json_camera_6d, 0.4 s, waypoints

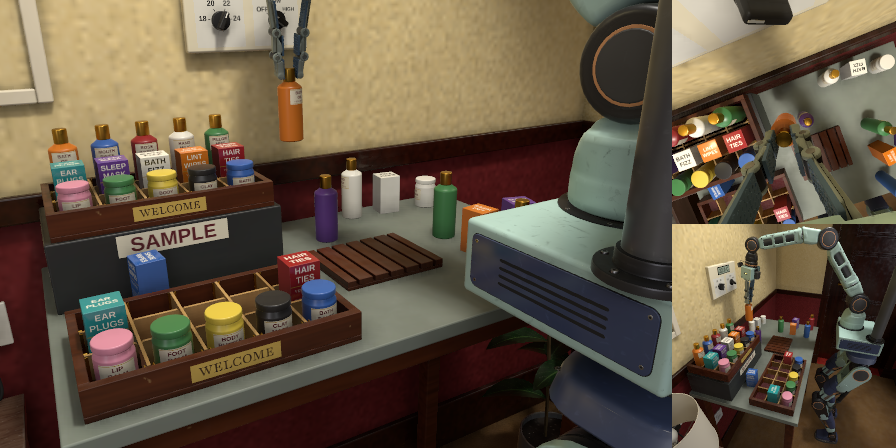R -83 -278 987, -4 88 47, 92 -15 35, 21. Base. Camera 1192, -2 -94 -33
{"arm": {"position": [-0.083, -0.278, 0.987], "rotation": [-0.381, -0.446, 0.810, 0.924, -0.149, 0.353], "gripper": 0.021}, "base": [0.000, 0.000, 0.000]}

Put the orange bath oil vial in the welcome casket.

{"arm": {"position": [-0.153, -0.234, 0.864], "rotation": [-0.222, -0.461, 0.859, 0.975, -0.098, 0.200], "gripper": 0.016}, "base": [0.000, 0.000, 0.000]}
